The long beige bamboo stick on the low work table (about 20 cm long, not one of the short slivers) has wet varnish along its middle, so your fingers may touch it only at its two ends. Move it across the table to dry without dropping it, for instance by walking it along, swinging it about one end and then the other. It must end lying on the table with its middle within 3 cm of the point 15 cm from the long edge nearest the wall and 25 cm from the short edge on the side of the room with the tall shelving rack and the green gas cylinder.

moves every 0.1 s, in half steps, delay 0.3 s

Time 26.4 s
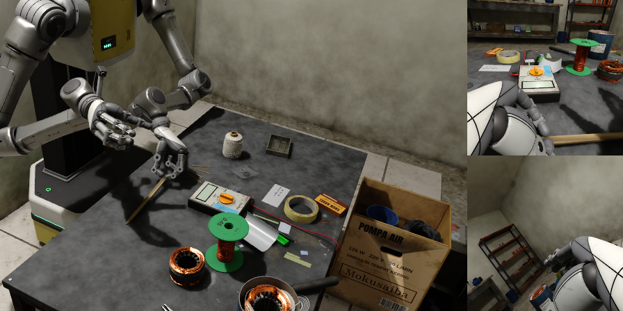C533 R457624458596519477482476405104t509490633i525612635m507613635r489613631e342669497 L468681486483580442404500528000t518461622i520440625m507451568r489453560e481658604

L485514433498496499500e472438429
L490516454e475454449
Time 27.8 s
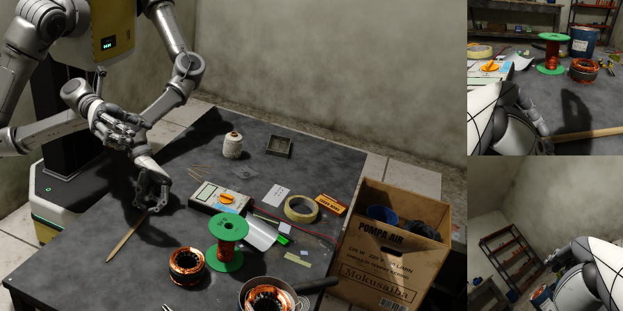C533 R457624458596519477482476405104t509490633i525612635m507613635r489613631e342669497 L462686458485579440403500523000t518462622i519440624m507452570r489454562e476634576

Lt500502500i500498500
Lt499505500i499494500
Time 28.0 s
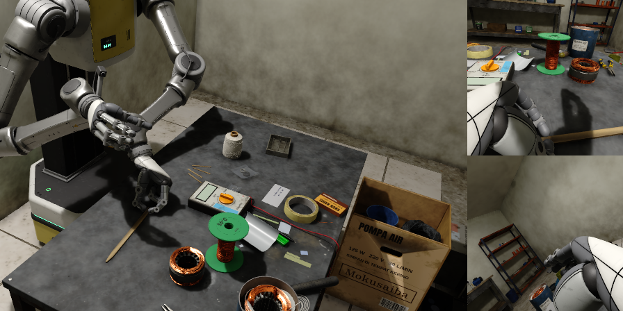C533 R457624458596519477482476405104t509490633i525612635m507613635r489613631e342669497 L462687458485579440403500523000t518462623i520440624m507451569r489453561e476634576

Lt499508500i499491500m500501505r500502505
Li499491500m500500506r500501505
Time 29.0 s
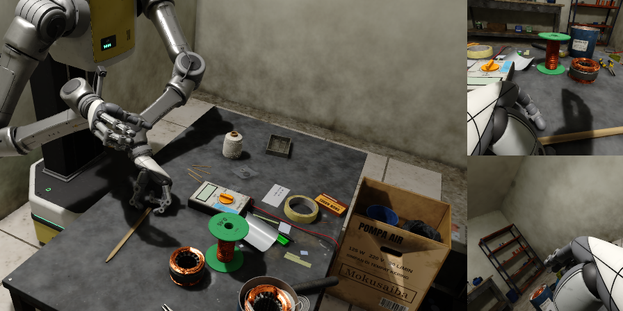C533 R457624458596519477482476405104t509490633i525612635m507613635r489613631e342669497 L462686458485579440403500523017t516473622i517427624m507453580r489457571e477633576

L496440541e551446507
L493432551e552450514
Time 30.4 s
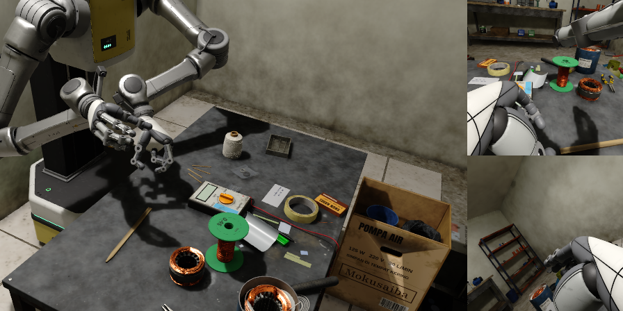C533 R458624458596519477482476405104t509490633i525612635m507613635r489613631e342669497 L461665474485579440403500523017t516473622i517427624m507453580r489457571e495614580

hold
hold
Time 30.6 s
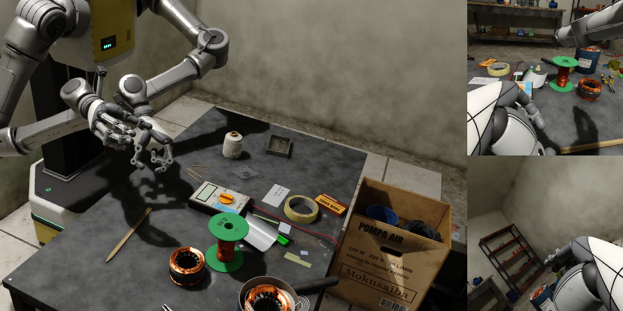C533 R458624458596519477482476405104t509490633i525612635m507613635r489613631e342669497 L461665474485579440403500523017t516473622i517427624m507453580r489457571e495614580

hold
hold
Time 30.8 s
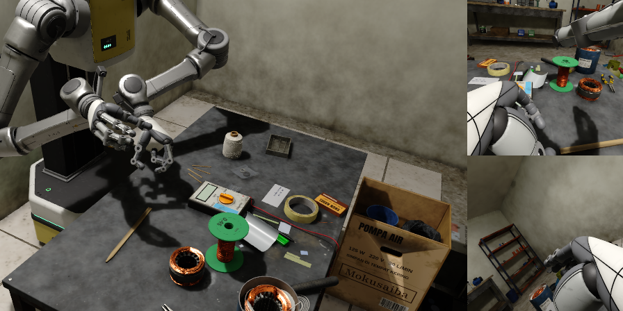C533 R458624458596519477482476405104t509490633i525612635m507613635r489613631e342669497 L461665474485579440403500523017t516473622i517427624m507453580r489457571e495614580

done
